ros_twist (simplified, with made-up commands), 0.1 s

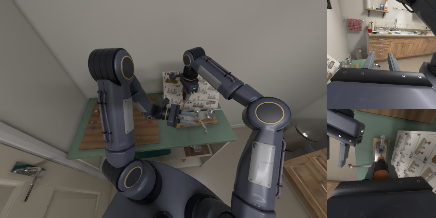R 507 116 1120, 0 0 -100, 73 69 0, 29. L 391 37 1099, 23 -97 -5, -97 -23 0, 36. Base. Head 25 52. Camera 41 33 1584, 56 27 -79, 43 -90 0

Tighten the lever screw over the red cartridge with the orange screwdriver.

right_twist: {linear: {x: 0.000, y: 0.000, z: 0.000}, angular: {x: 0.00, y: -0.02, z: -2.11}}
right_gripper: {position: 0.000}
left_twist: {linear: {x: 0.000, y: 0.000, z: 0.000}, angular: {x: 0.00, y: 0.00, z: 0.00}}
left_gripper: {position: 0.036}
cmd_vel: {linear: {x: 0.000, y: 0.000}, angular: {z: 0.00}}
head: {pan: 0.00, tilt: 0.00}
